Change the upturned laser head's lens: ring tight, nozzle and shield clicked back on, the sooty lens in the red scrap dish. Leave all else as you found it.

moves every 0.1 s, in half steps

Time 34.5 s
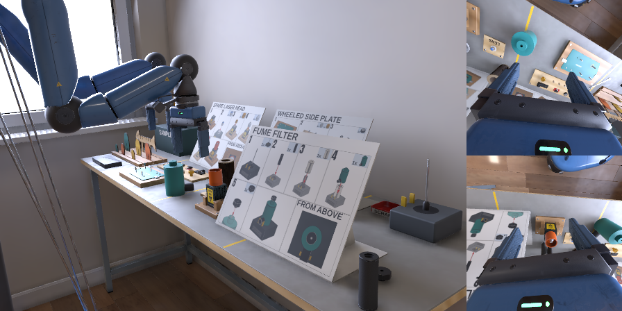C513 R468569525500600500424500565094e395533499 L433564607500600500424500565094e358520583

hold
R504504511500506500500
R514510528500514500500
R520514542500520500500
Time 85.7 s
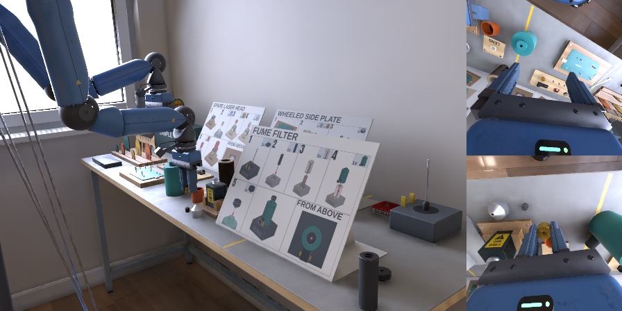C513 R461604558500600501427500568027e401533505 L433564607500600500424500565094e358520583

R554416466498404502500
R565426461498402500500
R569442458498404500500
R569458458500404500500
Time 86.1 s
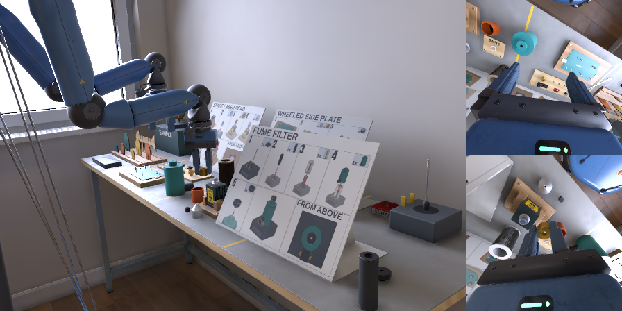C513 R475589549500600500400500501027e406532507 L433564607500600500424500565094e358520583

R558486464500402500500
R540516476498402500500
R520526487498432498500
R507522495500472498500
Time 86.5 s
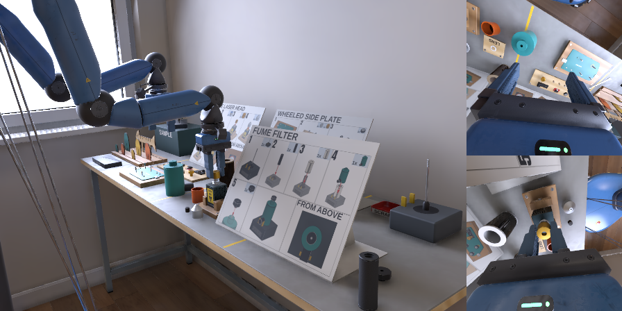C513 R483592544500600500416500446027e412531508 L433564607500600500424500565094e358520583

R500510500
hold
R498500500
hold
R500500500
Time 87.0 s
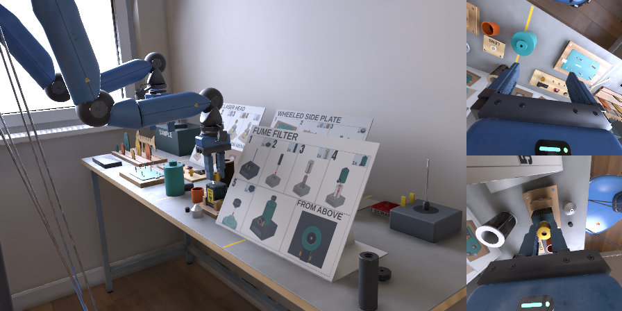C513 R482593544500600500416500446027e411531508 L433564607500600500424500565094e358520583

R500502500
R500504500
R500506500
R500506500
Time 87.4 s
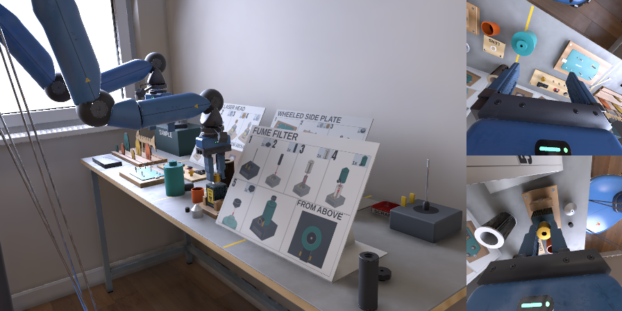C513 R482594544500600500416500446027e411531508 L433564607500600500424500565094e358520583

R500504500
hold
hold
R500504500
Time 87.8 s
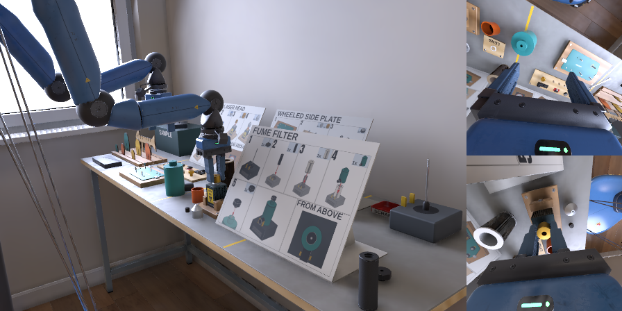C513 R483595544500600500416500446027e412531508 L433564607500600500424500565094e358520583

R500508500500508500500
R500504500500546500500
R500502500500588500500
R500502500500606500500
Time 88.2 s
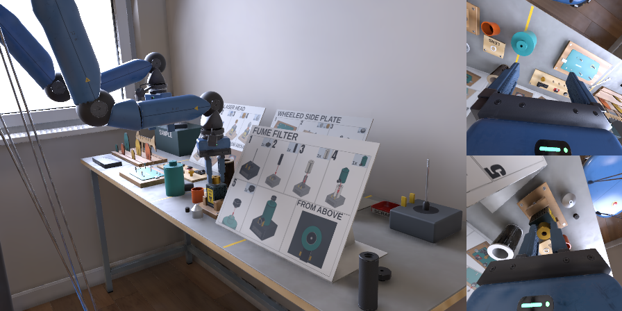C513 R482595544500600500401500488027e412531508 L433564607500600500424500565094e358520583

R500502500500610500500
R500502500500610500500
R500502500500610500500
R500502500500610500500
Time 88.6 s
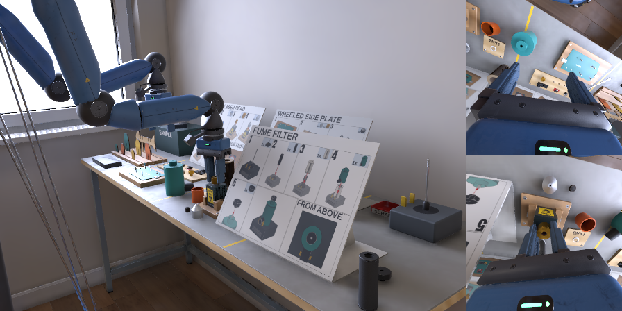C513 R482595544500600500424500565027e412531508 L433564607500600500424500565094e358520583

R500502500500610500500
R500502500500610500500
R500502500500610500500
R500502500500610500500
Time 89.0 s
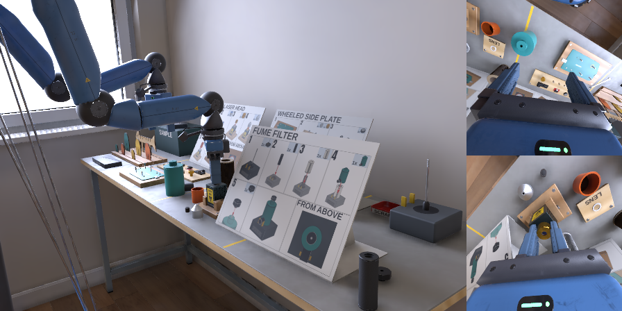C513 R482595544500600500497500600027e412531508 L433564607500600500424500565094e358520583

R500502500500610500500
R500502500500610500500
R500502500500610500500
R500502500500610500500
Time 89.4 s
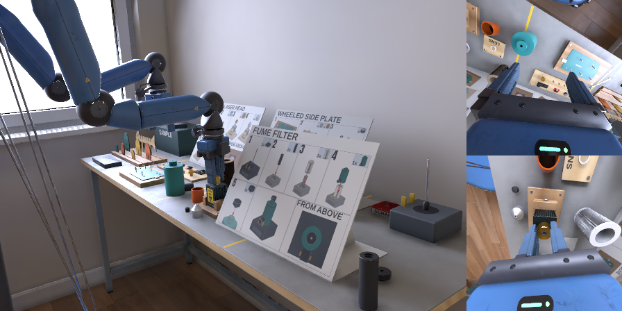C513 R482595544500600500564500577027e412531508 L433564607500600500424500565094e358520583

R500502500500610500500
R500502500500610500500
R500502500500610500500
R500502500500612500500
